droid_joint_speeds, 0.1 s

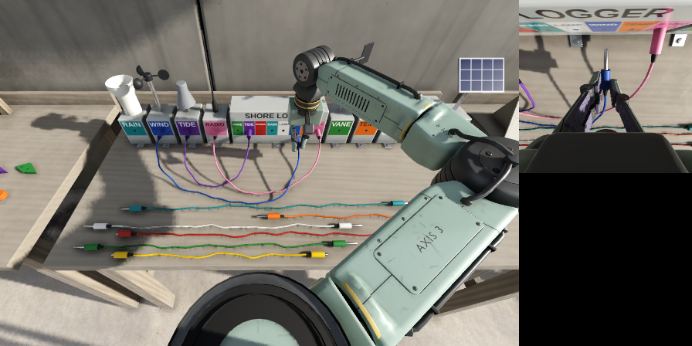R joints 63 100 -88 98 97 -86 36, 752 -120 79, 8 0 -100, -1 -100 0, 13. Torso joints 618. Base. Head 0 50. Camera 233 0 563, 64 0 -77, 0 -100 0

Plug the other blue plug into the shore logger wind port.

[-0.02, -0.04, -0.02, -0.05, -0.03, 0.01, -0.08, 1.00, 0.000, 0.000, 0.000, 0.00, 0.00, 0.00]
